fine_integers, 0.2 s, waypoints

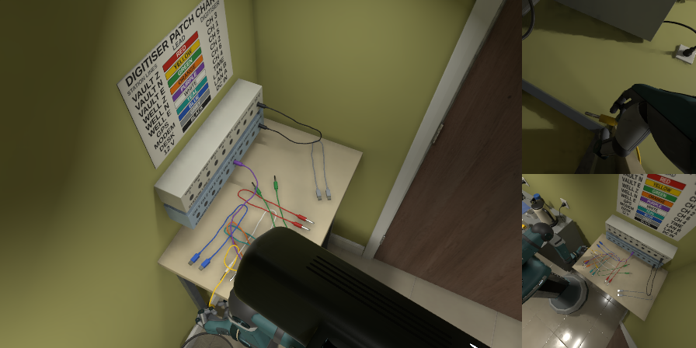R 110 540 779, 62 70 -36, -76 65 -4, 22, tips 17 21 107, 17 72 108, 6 43 74. Base. Camera -107 192 2004, 49 29 -82, 46 -89 -4
11035,53975,77895,-8530,17865,5297,2171,1661,2101,10677,1658,7232,10758,623,4312,7413,0,0,0

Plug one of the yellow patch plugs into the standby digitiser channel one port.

11202,54109,77873,-8572,17835,5293,2139,1653,2082,10675,1631,7235,10750,625,4313,7425,7,0,4
